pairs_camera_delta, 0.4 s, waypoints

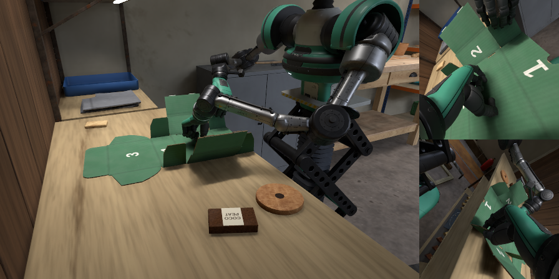R 38 -100 1079, -27 92 28, 34 37 -87, 0, tips 16 38 124, 24 51 125, 4 51 125, -13 49 122, -28 49 110. L -35 19 961, 0 92 40, 43 36 -82, 27, tips 16 -18 106, 16 -76 107, 6 -44 74, -9 -40 66, -21 -39 60. Base. Camera 1241, -1 -92 -40

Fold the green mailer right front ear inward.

R: position x=-22 y=-7 z=-13 rotation rx=+3.9 ry=+4.9 rz=-10.5 thumb thumb_x=+2 thumb_y=+28 thumb_z=-13 index index_x=-4 index_y=-14 index_z=-6 middle middle_x=+1 middle_y=-7 middle_z=-4 ring ring_x=+1 ring_y=-5 ring_z=-2 little little_x=+0 little_y=+0 little_z=+0 | L: position x=+1 y=+15 z=+6 rotation rx=-0.2 ry=+0.4 rz=-0.9 grip=+6 thumb thumb_x=+0 thumb_y=+2 thumb_z=+1 index index_x=-2 index_y=-8 index_z=+3 middle middle_x=+0 middle_y=+0 middle_z=+0 ring ring_x=+0 ring_y=+0 ring_z=+0 little little_x=+0 little_y=+1 little_z=+0 | base forward=+0 left=+0 turn_left=+0.0
